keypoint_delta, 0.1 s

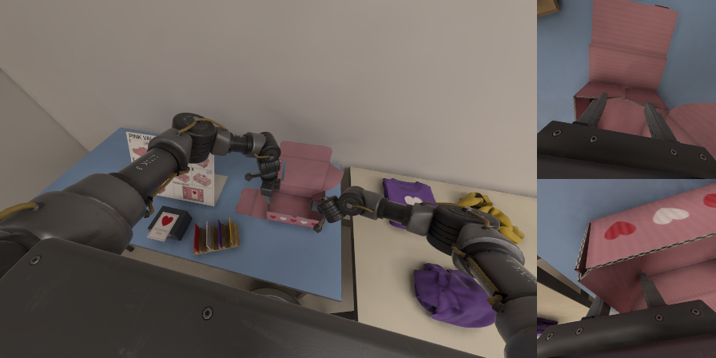R 230 723 406, 6 85 52, -98 -6 20, 45. L 11 694 452, 5 100 1, 25 -2 97, 64. Base. Camera 774, 0 79 62, 100 0 0

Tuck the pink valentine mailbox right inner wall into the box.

R508520501503500494522507491 L501513501496503493498500502
